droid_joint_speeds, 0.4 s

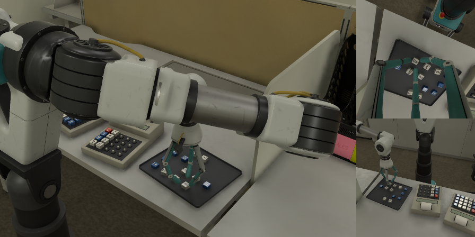R joints 72 53 -106 135 58 -77 7, 378 -159 35, 1 0 -100, 17 99 0, 29, tips 0 -21 200, 18 10 200, -18 10 199. Torso joints 378. Camera -344 -670 821, 67 50 -55, 61 -79 1

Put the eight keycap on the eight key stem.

[-0.06, -0.02, -0.02, -0.06, -0.07, 0.04, -0.01, 0.88, 0.000, 0.013, 0.000, -0.013, -0.007, 0.000, 0.011, -0.005, -0.001, 0.000]
